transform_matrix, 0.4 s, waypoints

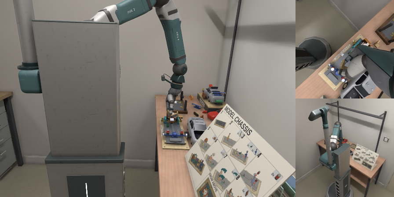R 205 -355 136, -65 9 -75, 76 9 -64, 10, tips 15 30 124, 15 65 125, 6 45 63. Base. Camera -754 -174 539, 95 -6 -32, -5 -100 3
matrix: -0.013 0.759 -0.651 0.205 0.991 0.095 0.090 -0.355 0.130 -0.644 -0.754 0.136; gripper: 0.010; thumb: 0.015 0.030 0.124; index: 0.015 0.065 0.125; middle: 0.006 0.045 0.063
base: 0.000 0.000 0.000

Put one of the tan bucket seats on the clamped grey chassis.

matrix: -0.451 0.601 -0.660 0.207 0.817 0.576 -0.033 -0.356 0.360 -0.554 -0.751 0.118; gripper: 0.000; thumb: 0.016 0.045 0.119; index: 0.018 0.050 0.120
base: 0.000 0.000 0.001
